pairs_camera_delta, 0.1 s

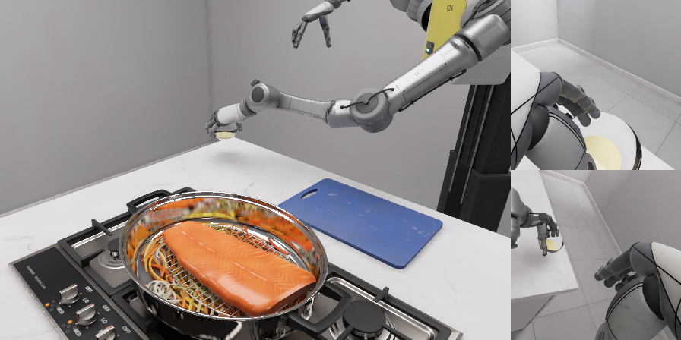R 210 -462 1424, 0 90 44, -100 1 -2, 104, tips 9 -10 133, 25 112 135, 7 113 135, -11 113 131. L -115 -152 1405, -18 42 89, 96 -11 24, 89, tips 9 9 133, 25 -97 135, 7 -97 136, -12 -90 131. Camera 578, 1 -90 -44

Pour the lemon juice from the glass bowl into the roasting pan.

R: position x=+0 y=+0 z=+0 rotation rx=+0.1 ry=+0.0 rz=+0.1 | L: position x=-1 y=+1 z=-1 grip=-15 thumb thumb_x=-1 thumb_y=-16 thumb_z=+3 index index_x=-1 index_y=+11 index_z=+0 middle middle_x=+0 middle_y=+6 middle_z=-1 ring ring_x=+0 ring_y=+2 ring_z=+0
